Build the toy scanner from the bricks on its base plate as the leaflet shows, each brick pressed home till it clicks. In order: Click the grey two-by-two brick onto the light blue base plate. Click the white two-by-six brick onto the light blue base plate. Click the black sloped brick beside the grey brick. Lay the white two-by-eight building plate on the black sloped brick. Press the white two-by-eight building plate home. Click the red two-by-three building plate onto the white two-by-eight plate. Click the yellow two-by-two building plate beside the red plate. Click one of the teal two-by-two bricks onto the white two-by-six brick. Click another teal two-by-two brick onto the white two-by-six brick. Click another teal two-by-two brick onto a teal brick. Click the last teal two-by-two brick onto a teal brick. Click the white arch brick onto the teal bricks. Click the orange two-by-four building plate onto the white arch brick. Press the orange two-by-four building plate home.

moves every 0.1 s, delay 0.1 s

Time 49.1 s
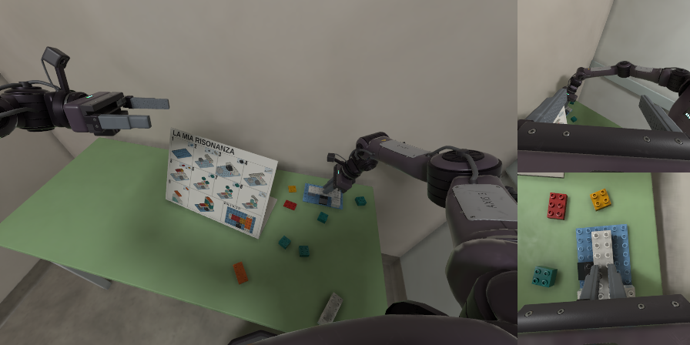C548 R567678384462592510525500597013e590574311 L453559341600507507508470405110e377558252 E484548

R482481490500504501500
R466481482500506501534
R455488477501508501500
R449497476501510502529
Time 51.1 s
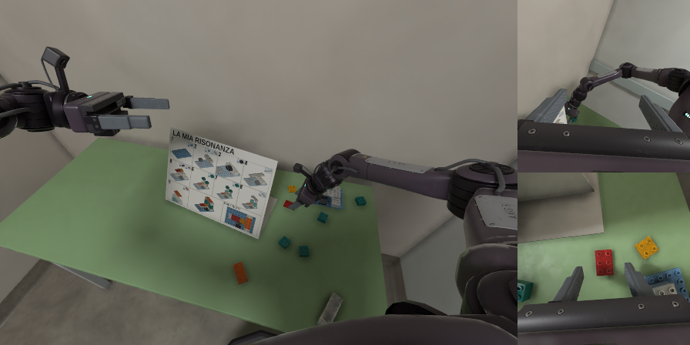C548 R534678371462591518544500590062e597577305 L453559341600507507508470405110e377558251 E484548

R493514502
R491517503501499501500
R492514502
R495509501
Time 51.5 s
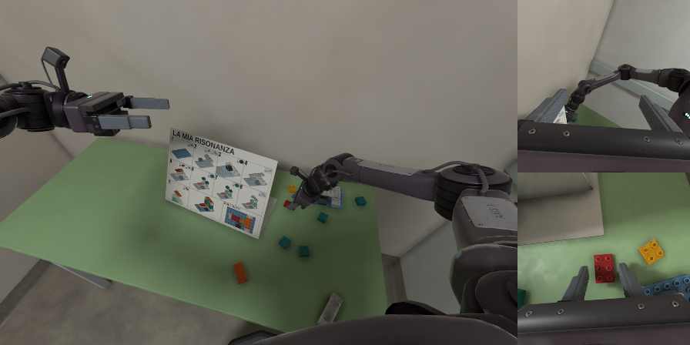C548 R531685373461590518543500590046e592581306 L453559341600507507508470405110e377558251 E484548

R498504500
R500501499500500500460
R500500499500500500460
R500500499500500500468
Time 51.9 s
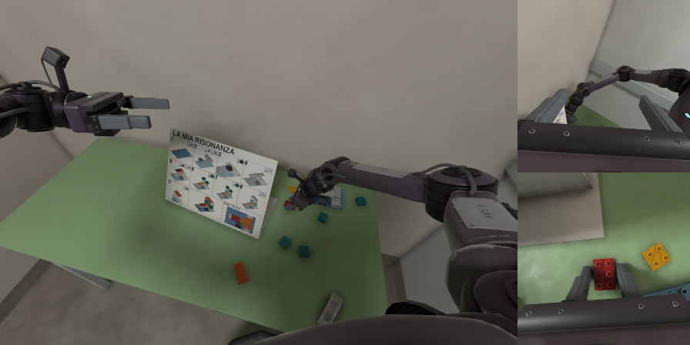C548 R530687373461590518543500590031e590582307 L453559341600507507508470405110e377558251 E484548

hold
R500498499
R500492499
R502483500
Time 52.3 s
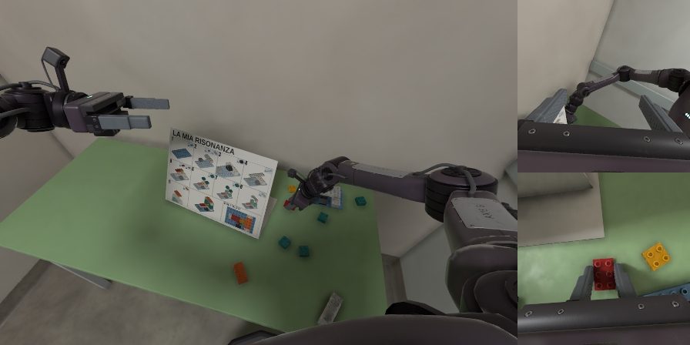C548 R530686373461590518543500590031e591581307 L453559341600507507508470405110e377558251 E484548

R514475505500498500500
R528471511500495500500
R541476517500492500500
R548484520500490500500
